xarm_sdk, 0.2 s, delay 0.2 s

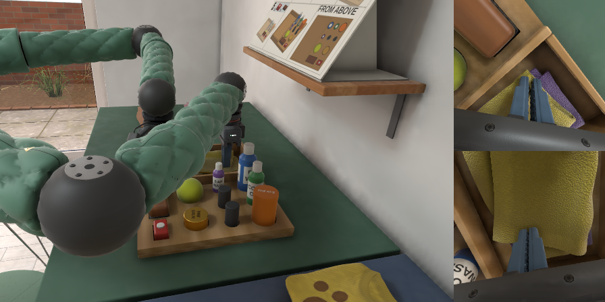R 798 -142 43, 0 0 -100, 0 100 0, 2. L 616 -172 38, -1 0 -100, -57 82 0, 5. Base. Camera 587 -893 460, 24 86 -44, 97 -25 4
right.set_servo_cartesian([798.0, -141.8, 43.3, 179.9, 0.0, 179.7])
right.set_gripper_position(15)
left.set_servo_cartesian([616.1, -172.2, 38.3, 179.8, -0.3, -145.3])
left.set_gripper_position(39)
base.move(0.0, 0.0, 0.0)

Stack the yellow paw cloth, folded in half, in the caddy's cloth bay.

right.set_servo_cartesian([798.3, -141.9, 36.9, 179.9, 0.0, 179.7])
right.set_gripper_position(46)
left.set_servo_cartesian([616.3, -172.2, 37.9, 179.8, -0.3, -145.1])
left.set_gripper_position(22)
